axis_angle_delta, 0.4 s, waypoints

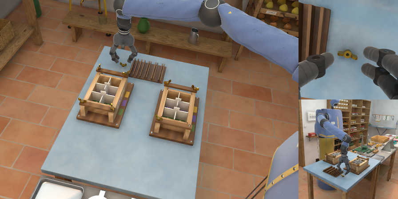R 1017 -472 40, 0 1 -100, 92 39 0, 45, tips 0 -35 176, 15 33 178, -15 33 178. Base. Camera 414 602 1108, 24 -62 -75, -89 -45 9

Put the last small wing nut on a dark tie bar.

position: 0.0 0.2 -3.5; rotation: -0.97 0.25 0.02 0.6; gripper: 4.5; thumb: 0.0 0.0 0.0; index: 0.0 0.0 0.0; middle: 0.0 0.0 0.0
base: 0.0 0.0 0.0
